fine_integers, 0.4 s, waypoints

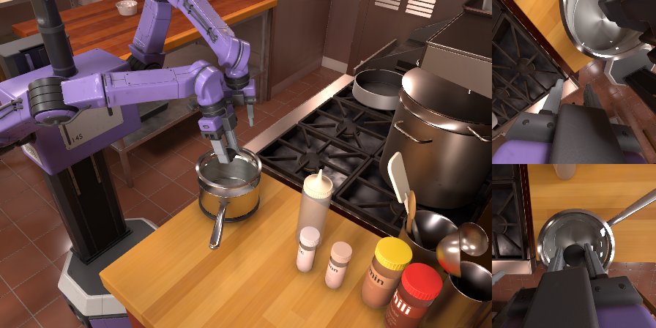R 548 142 184, 31 6 -95, 18 -98 0, 40. L 483 273 192, 8 7 -99, -77 -63 -11, 42. Camera 1093 -447 825, -49 59 -65, 77 64 1
54849,14175,18404,-30627,-2712,-4899,4004,48321,27326,19158,-27532,12934,-711,4172

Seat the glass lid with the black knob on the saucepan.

54892,14223,16561,-30629,-2719,-4922,3012,48288,27312,19183,-27532,12930,-718,4172
